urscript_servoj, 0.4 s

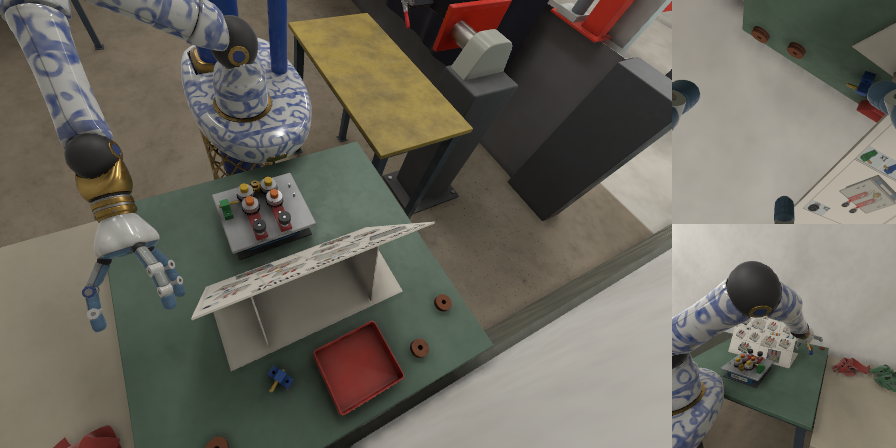R joints 93 54 65 112 -44 -4 -107, 580 -299 180, 87 2 -48, -3 100 -2, 130, tips 0 -73 147, 63 37 147, -63 37 147. Torso joints 575. Base. Camera 823 -149 725, -42 31 -85, 42 90 12
servoj([1.6280, 0.9411, 1.1384, 1.9625, -0.7725, -0.0639, -1.8724])
rq_move(22)
set_thumb([0.000, -0.073, 0.147])
set_index([0.063, 0.037, 0.147])
set_middle([-0.063, 0.037, 0.147])
set_torso([0.575])
set_base([0.000, 0.000, 0.0000])

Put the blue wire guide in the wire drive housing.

servoj([1.4941, 0.9521, 1.0457, 1.8909, -0.7522, -0.1048, -1.8605])
rq_move(21)
set_thumb([0.000, -0.074, 0.147])
set_base([0.000, 0.000, -0.0001])
